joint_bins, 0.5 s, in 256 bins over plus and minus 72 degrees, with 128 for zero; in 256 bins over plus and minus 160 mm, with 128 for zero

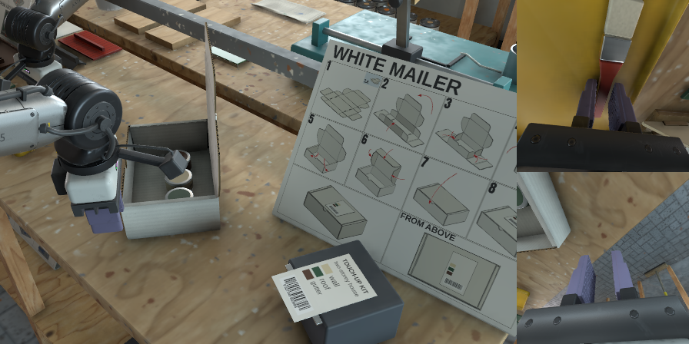R joints 54 58 -87 115 64 -70 44, 392 -262 133, -2 8 -100, 27 -96 -8, 24. L joints 28 46 -115 130 19 -81 -15, 55 195 21, -15 9 -99, -87 47 17, 19. Torso joints 544. Base. Camera 660 -738 604, -11 78 -62, 99 13 0

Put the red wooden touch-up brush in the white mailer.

128 128 128 128 128 128 128 66 134 129 132 146 136 114 132 1 128 128 128 128
